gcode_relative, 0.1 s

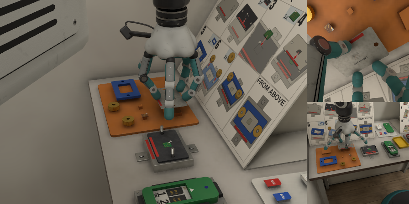R 614 -17 55, 0 0 -100, 57 -82 0, 46, tips 0 -29 148, 112 -36 130, 19 26 147, -20 26 148, -111 -36 130. Camera -45 -233 427, 81 31 -50, 36 -93 -1

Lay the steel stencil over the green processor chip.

G91 G1 X-18.7 Y-6.3 Z2.1 A0.0 B0.0 C0.0 S31.5
M100 (middle) -0.2 -1.3 -1.3
